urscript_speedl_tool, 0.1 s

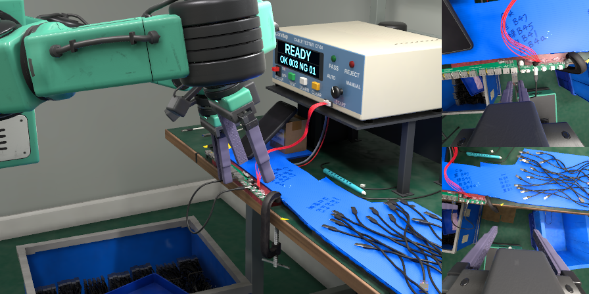R 49 374 990, 31 94 15, 43 0 -90, 79. L 4 486 1228, 13 99 5, 39 0 -92, 11. Camera 497, 0 33 94, 100 1 0

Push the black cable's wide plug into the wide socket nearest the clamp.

speedl(in_tool([0.000, 0.000, 0.000, 0.00, 0.00, 0.00]), a=5) # right
rq_move(4) # right
speedl(in_tool([0.007, 0.002, 0.000, 0.00, 0.00, 0.00]), a=5) # left
rq_move(255) # left
